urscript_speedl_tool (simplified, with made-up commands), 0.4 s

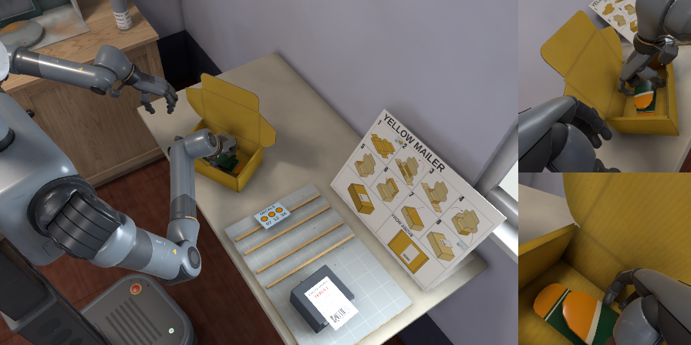R -119 1144 895, 1 100 1, 51 -2 86, 32, tips 17 13 110, 27 78 111, 6 44 66, -13 41 59. L -308 1014 985, 1 100 1, -99 1 -16, 36, tips 16 -20 123, 26 -73 124, 6 -73 124, -15 -73 121. Base. Camera 2019, 0 81 59, 100 0 0

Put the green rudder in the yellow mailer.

right: speedl(in_tool([0.000, 0.000, -0.006, 0.00, 0.00, 0.00]), a=5)
right: rq_move(173)
right: set_thumb([-0.002, -0.011, 0.003])
right: set_index([0.000, 0.013, 0.003])
right: set_middle([0.000, 0.000, -0.002])
right: set_ring([0.000, 0.000, -0.002])
left: speedl(in_tool([0.000, 0.000, 0.000, 0.00, 0.00, 0.00]), a=5)
left: rq_move(159)
left: set_thumb([0.000, 0.000, 0.000])
left: set_index([0.000, 0.000, 0.000])
left: set_middle([0.000, 0.000, 0.000])
left: set_ring([0.000, 0.000, 0.000])
set_base([0.000, 0.000, 0.000])
